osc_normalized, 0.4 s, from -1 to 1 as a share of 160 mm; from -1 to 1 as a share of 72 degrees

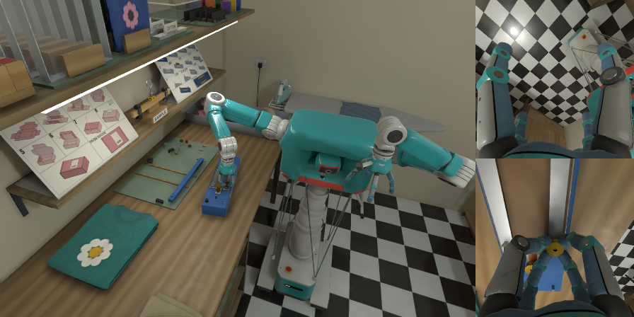R 282 -424 909, 0 1 -100, 55 84 1, 17, tips 0 -15 123, 16 0 123, 0 15 123, -15 0 123. L 399 132 1164, 1 0 -100, 0 -100 0, 126, tips 0 73 123, 73 0 123, 0 -73 123, -73 0 123. Base. Camera 1228 -87 1773, -78 -24 -58, -32 95 4

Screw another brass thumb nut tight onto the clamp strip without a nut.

[-0.001, 0.004, -0.003, 0.000, 0.000, 0.382, 0.54, 0.000, -0.056, 0.007, 0.058, 0.000, 0.010, 0.000, 0.062, 0.010, -0.062, 0.000, 0.009, 0.000, 0.000, 0.000, 0.000, 0.000, 0.000, -1.00, 0.000, 0.000, 0.000, 0.000, 0.000, 0.000, 0.000, 0.000, 0.000, 0.000, 0.000, 0.000, 0.000, 0.000, 0.000]
